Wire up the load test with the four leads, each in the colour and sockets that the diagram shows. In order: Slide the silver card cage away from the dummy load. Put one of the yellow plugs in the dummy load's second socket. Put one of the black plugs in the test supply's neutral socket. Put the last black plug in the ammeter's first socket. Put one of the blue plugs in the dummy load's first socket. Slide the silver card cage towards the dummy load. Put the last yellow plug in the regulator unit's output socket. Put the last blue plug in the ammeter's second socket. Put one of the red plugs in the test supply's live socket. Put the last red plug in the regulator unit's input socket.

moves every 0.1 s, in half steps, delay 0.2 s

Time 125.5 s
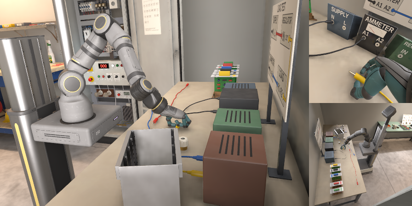C517 R518588460514593535593500463011t514523591i514556591m505537561e455493498

Ri501495500
Rt500502500i501495500
Rt500503500i500495500
Rt500498500i500495500
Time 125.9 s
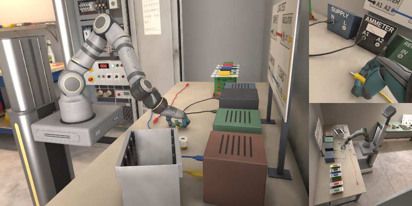C517 R518588460514593535593500463006t514525591i515550592m505537561e455493498

Rt500503498i500497498m500500501
Rt502513493i503489492m500500499
Rt503522488i504482486m500500497
Rt503523486i505481485
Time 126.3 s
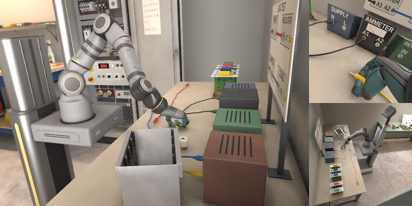C517 R518588460514593535593500463003t515526590i516547591m505537561e455493498

Rt503523486i505480485m500500497
Rt503521487i505481486
Rt502517491i503484490m500500497
Rt502513494i503487493
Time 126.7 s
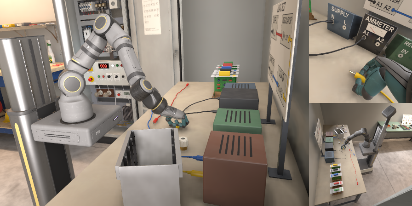C517 R518589460514593535593500463001t515528589i516547591m505537557e455493498

Rt501510496i502489495m500500498
R502496499t502514493i503486491m500500498
R501478497t502516491i504484489
R503454491t502519489i504482487m500501498e475480501
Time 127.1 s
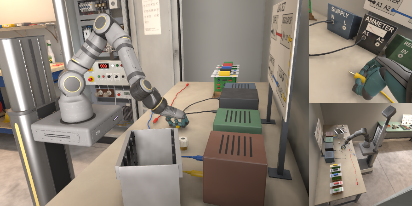C517 R518588460514593535593500463002t515528590i516547592m505537554e455493498

R507426470500502500500t502515492i503485490e467474496
R512410446500506500500t501510495i502489493e472476490
R514410424500514500500e481484485
R512422412500524500500e492494488
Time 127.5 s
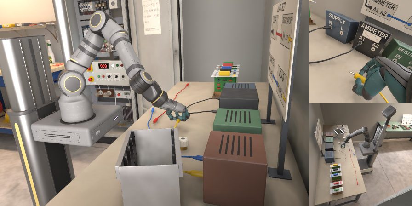C517 R519577456515593535592500462002t514528590i516547592m505538552e450489497

R505450421498534501500
R497476436498540501500
R491496451498544501500
R488504456498546501500
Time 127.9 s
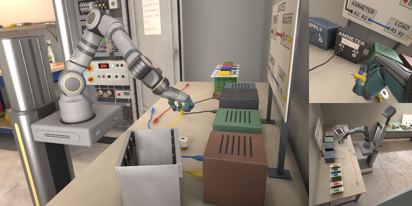C517 R521567442520593531584500445002t514528590i518547591m505538552e448488496

R487506458499546503500
R487506458499546503500
R487506458499546503500e517514526
R487504460498546501500t503511495e522520531
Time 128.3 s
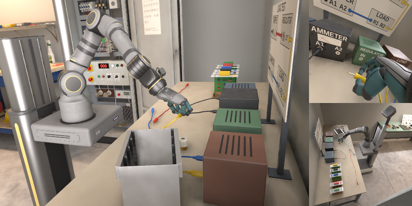C517 R519568434527593524565500424002t514528590i518547591m505538552e449488498

R489506459499546503500
R489506459499544503500
R489506457499544503500
R489506459499546503500
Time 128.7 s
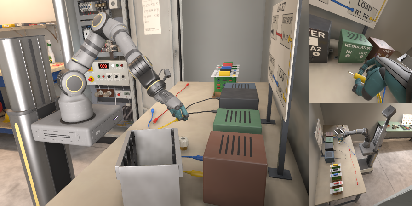C517 R517569426532594515541501409002t514528590i518547591m505538552e454493504

R494508462499546503500
R499508465499546503500
R504512465499546503500
R508514466499546503500
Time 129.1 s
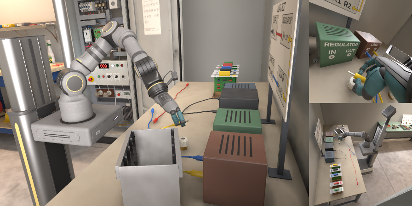C517 R515570419533594505514500401002t514528590i518547591m505538552e462503509

R516516470501546502500
R520516471500546500500t504513493i501487491
R527520473500544500500t504516491i502485489
R533522473501542502500t504518490i503483488e535582472
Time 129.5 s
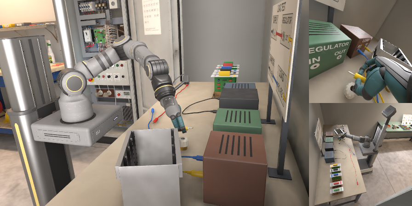C517 R518573413532595496485500401002t515528590i517547591m505538552e470518511

R538524475501534502500t503520488i504482486e528568464
R538522480500526500500t503522486i505481484e520552464
R526514488t503523485i505480483e511528476
hold
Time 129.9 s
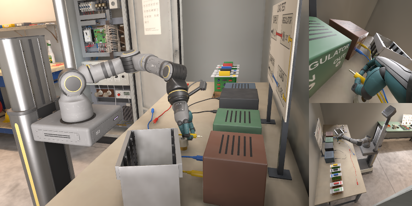C517 R524577409529595489464500407002t516528590i516547591m505538552e476531505

Rt502522486
R500498500500500500500t502519489i505482486
Rt501515492i503485490m500501499
Rt500511495i502489493
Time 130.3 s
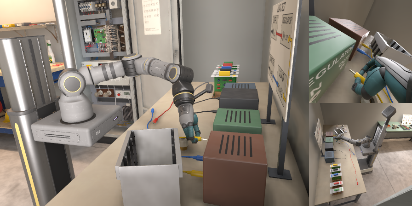C517 R525578408529595488461500408002t517528590i516547591m505538552e476532504

R499500498t500510496i502490494
R503500497500496500500i502489493m500499500
R508500493500490500500
R512500492500486500500
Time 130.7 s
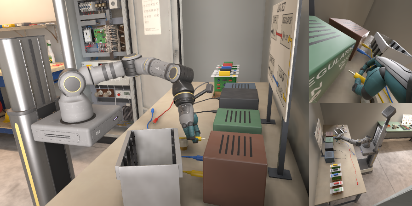C517 R526578408529595488462500408003t515527590i516547591m505539552e476532504

R512500492500486500500
R514500491500488500500
R516498491500488500500
R518500490
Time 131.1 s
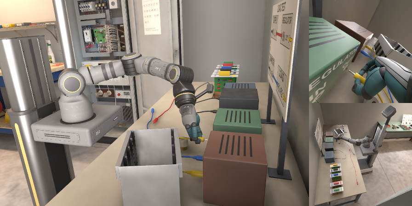C517 R528578407529595490469500405003t515527591i516547591m505538552e476531502

R517500493
R511500494
Rt502512494m500500501
Rt502515492i503487491
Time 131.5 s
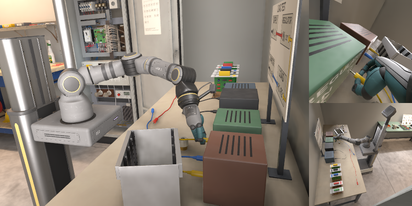C517 R531578405530595491473500404003t516527591i516547591m505538552e477531500

R502500499t501512494i502489493
hold
R504500499t501516492i503485490
R510500497t502518490i503483487
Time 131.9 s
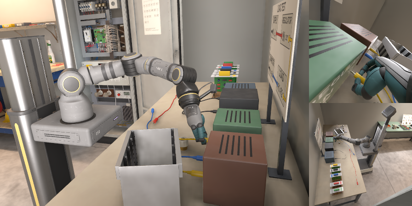C517 R531578405530595491473500404002t516528590i517547592m505538553e477531500

R517500495t502520488i503481485
R522500491t503522486i505480483
R524500490i505479482
R520500491
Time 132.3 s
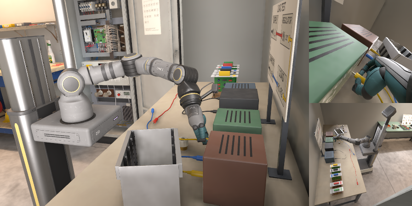C517 R533578405530595491472500404002t515528590i516547591m505538553e477532498

hold
Rt504522485i505479483
hold
hold
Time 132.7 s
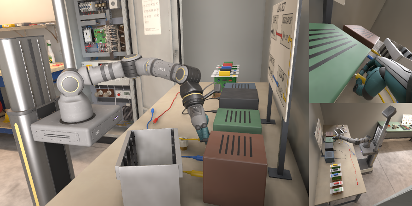C517 R534578404530595491472500404002t513528589i516547591m505538553e477532496

Rt504518490i504483488
R507500496t501506498i501493497
R494500502t500499500i500501500
R478500509t501499500
R463500516t501498499i500501499
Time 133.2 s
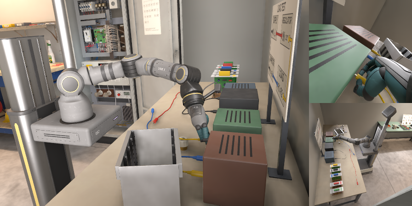C517 R534577404530595491472500404003t512527590i515548592m505538553e477532497

R457498518t500498499i500501499e493492538
R468498512t499495500i499506500m500500501e496498526
Rt500495501i499508500m500499505e499502511
Rt501499501i499505500m500498506
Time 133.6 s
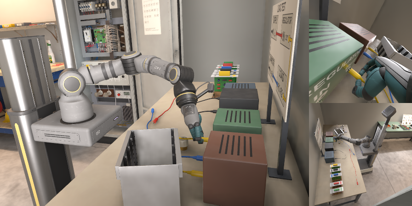C517 R528577407530595491473500404008t513524589i515551591m505538553e476530503

Rm500499506
Rm500500505
Rt501502500i500498500m500501504
Rt501505500i501495500
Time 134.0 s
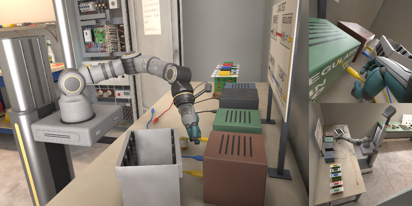C517 R527577407530595491473500404011t514523590i514556591m505536560e476530503

Rm500500501
Ri500495500
Ri500495500
Rt500501500i500495500
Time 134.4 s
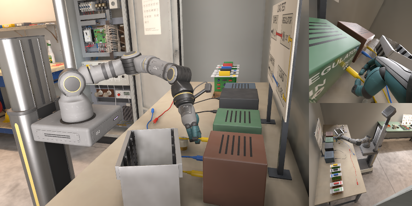C517 R527577407530595491473500404004t515527590i515551591m505537562e476530503

Rt500502500i501495500
Rt500503500i501495500
Rt500504500i500497500
Rt500503498i500496497
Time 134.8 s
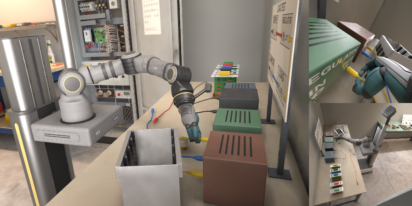C517 R527577407530595491473500404000t515529591i516546592m505536562e476530503

Rt502514492i503486491m500500498
Rt503522485i505480483m500500497
Rt504523483i506478481
R508500498m500500497
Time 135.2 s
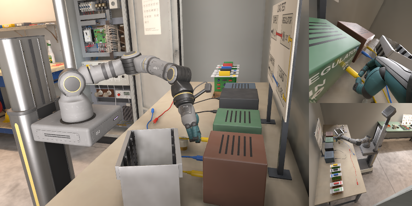C517 R527577407530595491473500404000t515531590i516544592m505536561e476530503

R513498496
R521498493t504523483m500500497
R525498492i506478480
hold
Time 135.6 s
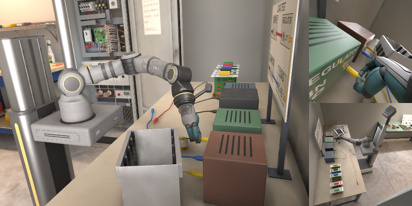C517 R528577407529595492472500404000t514532590i516545592m506537557e476531502

Ri506477480m500500497
hold
hold
R504498499
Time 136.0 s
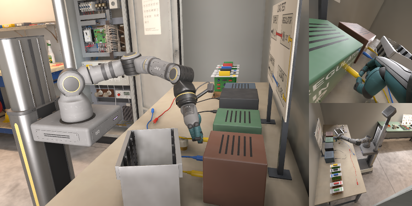C517 R529577407529595491472500404000t514532590i516545592m506537554e476531501

R494498502t505523483i506477479m500501499
hold
R494498502
hold
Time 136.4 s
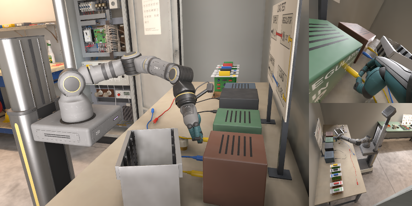C517 R529577407530595491473500404000t514532590i516545592m506537553e476530502

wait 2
Rt503521485i505479482
R496494499t501509494i502492492m500499504
R490478501t500494500i499509498m500501506
R482460503t499488500i498515499m500499508
R462440512t499486501i498515500m500500506
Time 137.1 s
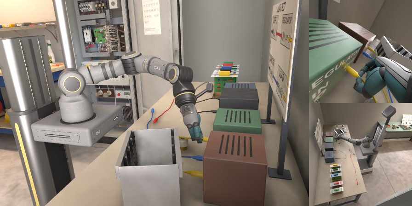C517 R528577407530595492473500404000t515532590i516546592m506537555e476530503

R441434520i498508501
R417440530t500496500i500502500
R402454535e461454563
R396464537t500501500e457460564
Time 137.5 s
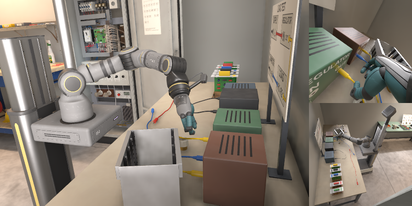C517 R521567410530595491473500404017t514519590i514560591m506537562e472521509

R402470535e457466557
R419476528e461472544
R441484520
R468490510
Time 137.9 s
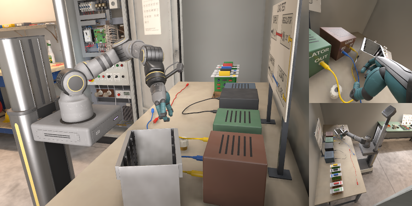C517 R503560416530595491473500404017t514519590i514560591m506537562e464514520

R487494504
hold
hold
hold
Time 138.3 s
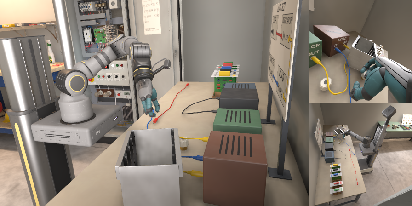C517 R497558418530595491473500404017t514519590i514560591m506537562e462513522

hold
hold
R499500496
hold
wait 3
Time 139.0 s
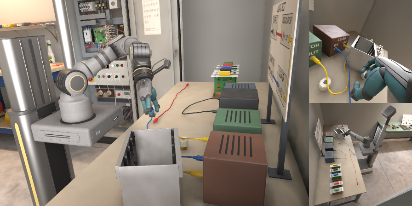C517 R497558418530595491473500404017t514519590i514560591m506537562e462513522

B500506500
B501517500
B501530500
R504500505 B502541500
B502550500
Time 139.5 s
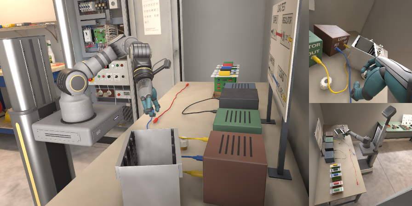C517 R498558422530595492473500404017t514519590i514560591m506537562e464513528

B503558500
B503563500
B503566500
B503566500
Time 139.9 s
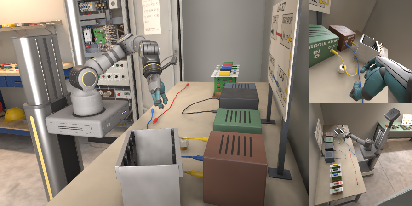C517 R507559443530595491473500404017t514519590i514560591m506537562e473513550

B503563500
B503559500
B502552500
B502543500
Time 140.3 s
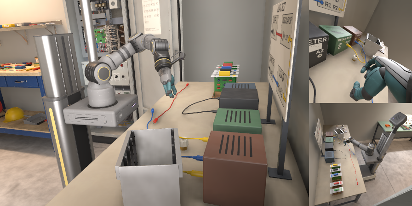C517 R517558469530595491473500404017t514519590i514560591m506537562e483513575

B501532500
B501521500
hold
hold
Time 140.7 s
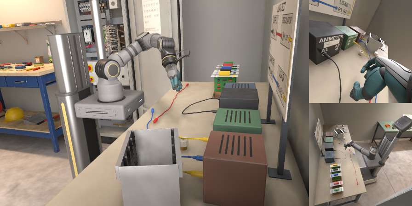C517 R524559485530595491473500404017t514519590i514560591m506537562e489513589

hold
hold
hold
hold
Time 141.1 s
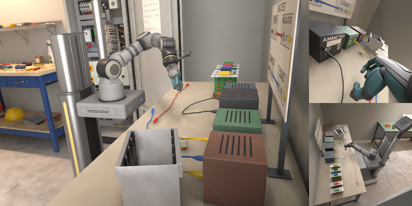C517 R524559485530595491473500404017t514519590i514560591m506537562e489513589

hold
R509502495500492500500
R520506490500484500500
R533510485500472500500
R544514480501464497500
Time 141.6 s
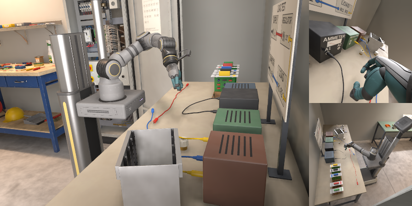C517 R525559485530595492475500403017t514519590i514560591m506537562e489512588

R548514481501458497500
R546516479499456498500
R535516485499456498500
R524518488499456498500e474444437
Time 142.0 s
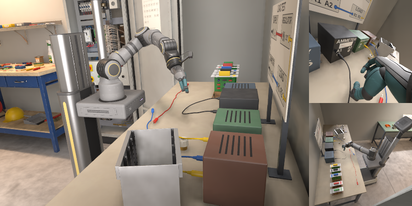C517 R533561482531595499497500400017t514519590i514560591m506537562e487503579

R507520496501456497500e464442434
R494522500501456497500e456442432
R477524505501454497500e445444431
R466526511499454498500
